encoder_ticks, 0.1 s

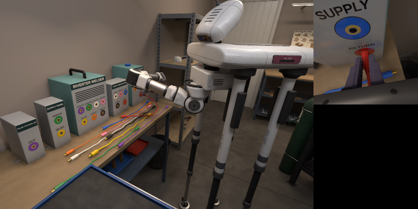R joints 24 105 97 113 123 86 -103, 447 -546 86, 56 -43 -71, -62 -79 -1, 14. Torso joints 595. Base. Camera 613 781 558, -19 -90 -39, -98 19 3
2319,3248,3156,3329,3443,3022,881,14,595,0,0,2048

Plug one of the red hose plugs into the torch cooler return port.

2319,3248,3156,3328,3442,3020,883,29,595,0,0,2048
